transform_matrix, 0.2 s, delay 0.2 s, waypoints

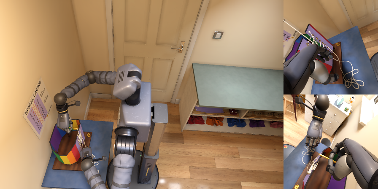R 429 23 390, -16 -9 -98, -2 100 -9, 0, tips 18 38 106, 19 52 108, 7 44 64, -10 43 58, -22 41 52. L 309 132 220, 3 -10 -99, -35 93 -10, 50, tips 15 -14 125, 21 -80 126, 4 -79 125, -12 -80 122, -28 -82 109. Base. Camera 46 649 1600, -4 -61 -79, -100 -3 7
right matrix: -0.988 -0.020 -0.156 0.429 -0.006 0.996 -0.090 0.023 0.157 -0.088 -0.984 0.390; gripper: 0.000; thumb: 0.018 0.038 0.106; index: 0.019 0.052 0.108; middle: 0.007 0.044 0.064; ring: -0.010 0.043 0.058; little: -0.022 0.041 0.052
left matrix: -0.938 -0.346 0.032 0.309 -0.347 0.933 -0.098 0.132 0.004 -0.103 -0.995 0.220; gripper: 0.050; thumb: 0.015 -0.014 0.125; index: 0.021 -0.080 0.126; middle: 0.004 -0.079 0.125; ring: -0.012 -0.080 0.122; little: -0.028 -0.082 0.109
base: 0.000 0.000 0.000

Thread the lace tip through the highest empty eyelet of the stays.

right matrix: -0.988 -0.017 -0.157 0.429 -0.003 0.996 -0.089 0.024 0.158 -0.088 -0.984 0.390; thumb: 0.018 0.041 0.105; index: 0.019 0.049 0.106; ring: -0.010 0.042 0.058; little: -0.021 0.040 0.053
left matrix: -0.934 -0.357 0.020 0.309 -0.357 0.929 -0.099 0.133 0.017 -0.099 -0.995 0.222; little: -0.027 -0.082 0.109
